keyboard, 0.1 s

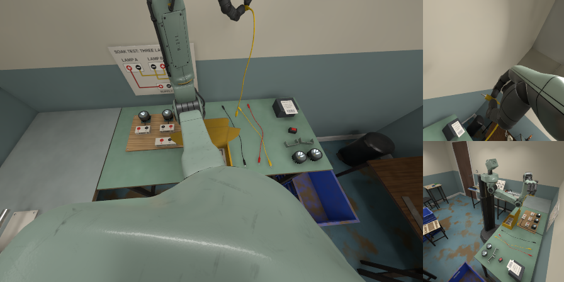R 102 156 522, 54 80 28, 66 -60 45, 0, tips 23 42 129, 26 65 131, 8 55 75, -14 51 68. Base. Camera 755, 0 86 50, 100 0 0

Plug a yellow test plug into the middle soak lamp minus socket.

> a24 f1 s4 k1 q2 l1
